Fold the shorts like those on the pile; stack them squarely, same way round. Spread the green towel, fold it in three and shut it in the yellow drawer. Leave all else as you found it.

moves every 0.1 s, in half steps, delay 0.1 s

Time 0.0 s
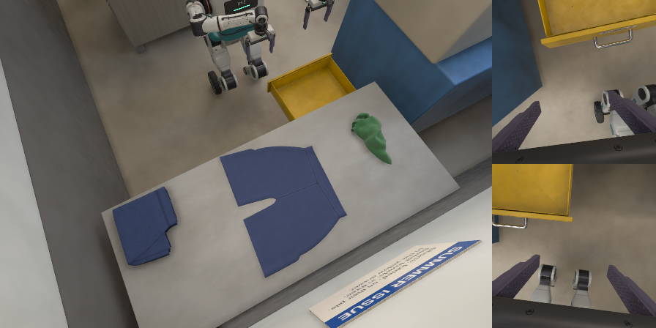C570 R515810526500600500408500460128e441754524 L598812583500600500408500460128e603750658

hold
R497494495 L501496496
R493484489498500499500 L501488489498500499500
R488472478493500498500 L501478479493502498500
R482460470491500496500 L502468468489504497500
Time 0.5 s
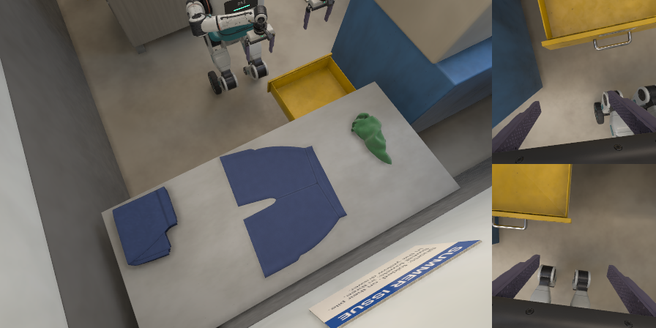C570 R514807524501600499408500460128e440753525 L598810581501600499408500460128e602749657

R476450463491500496500 L504462460489504497500
R472442456488500495500 L503456456486504495500
R471438452488500495500 L504452453484504494500
R471436452488500495500 L504450451484504494500
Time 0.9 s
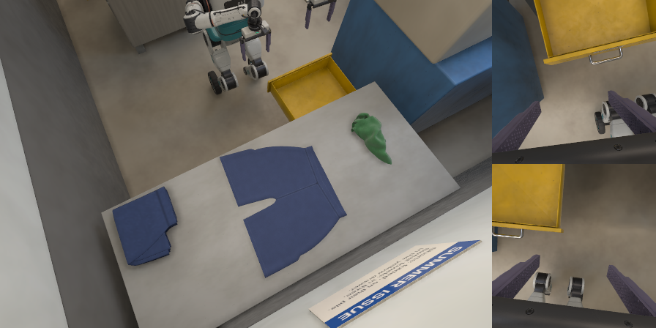C570 R509796516504599491408500460128e435750525 L599801573504599489407499463128e600745655

R470436450486500495500e473474514 L505450451486502495500
R470436450486500495500e475474515 L504450451484504496500
R471436452488500495500e478478512 L504450451484504496500
R471436452488500495500e480482512 L505450451484504494500
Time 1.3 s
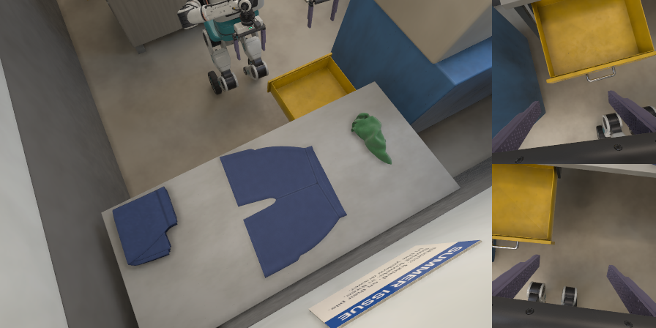C570 R503783506508598483409500460128e429745528 L600791563506598479406499465128e598740651

R471436452486500495500e483482513 L504452451484504494500
R471436452486500495500e485482514 L504452453484504496500
R471436452486500495500 L504450451484504496500
R471436452486500495500 L504450451484504494500
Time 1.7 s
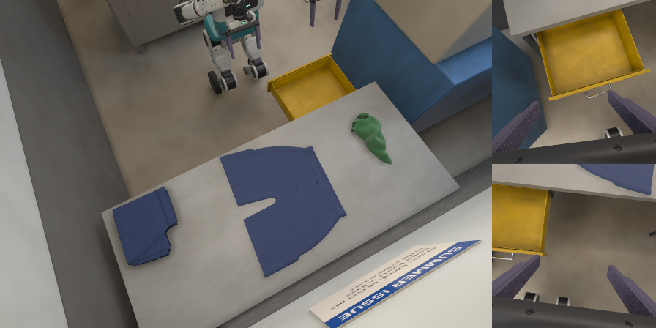C570 R496768494512595473409500459128e425741531 L601779551509594467405498469128e595736647

R471436452486500493500 L504450451484504494500
R471436452486502493500 L505448451484504494500
R471436452486502495500 L504448451486504495500
R471436452486500495500 L504450451486504495500
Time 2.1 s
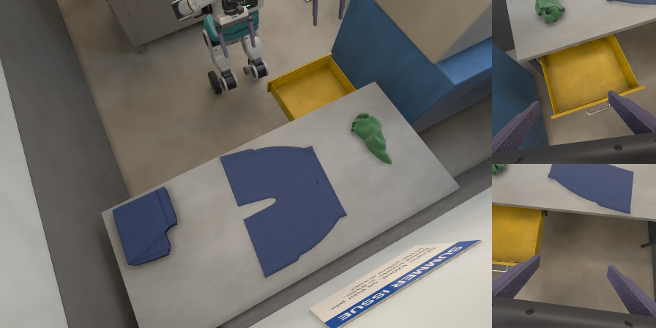C570 R489754484516592464408500460128e424737533 L602768541512589456404499472128e592733642

R471434452486500495500 L504450451484504494500
R471434452486500495500 L504450451484502494500
R473438455488500495500 L505452455484502496500e499502473
R476446459488500495500 L504458460486504495500e503506474
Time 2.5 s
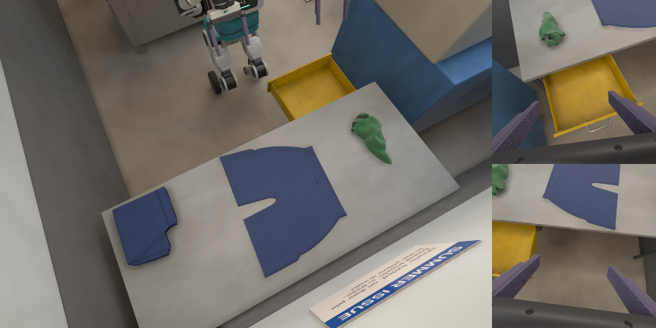C570 R484741475520588457409500459128e427733537 L602758531514584448403500474128e589730636

R481458468489502497500 L504468470489502497500e499502482
R487468476 L500474477491502498500
R492480486496500499500 L501484487
R498492494 L502496493498500499500
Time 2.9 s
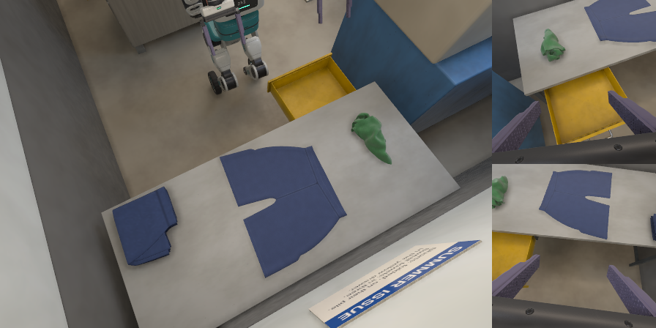C570 R479731467522585451409500459128e434730541 L603750524514579441403500476128e589731631

hold
hold
hold
hold
